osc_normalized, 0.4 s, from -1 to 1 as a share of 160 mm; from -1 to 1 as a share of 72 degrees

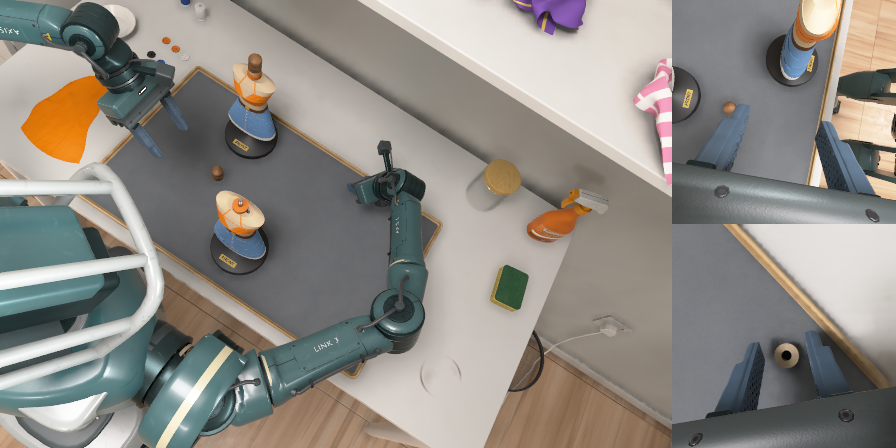R 627 -219 40, 24 44 -86, 86 -51 -2, 37. L 362 91 287, 0 -50 -86, -100 -1 1, 59. Base. Camera 56 -276 1074, 40 4 -92, 52 -84 18

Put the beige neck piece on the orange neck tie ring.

[-0.002, 0.000, -0.108, 0.000, 0.000, 0.000, 0.32, 0.000, 0.000, 0.000, 0.000, 0.000, 0.000, -0.08, 0.000, 0.000, 0.000]
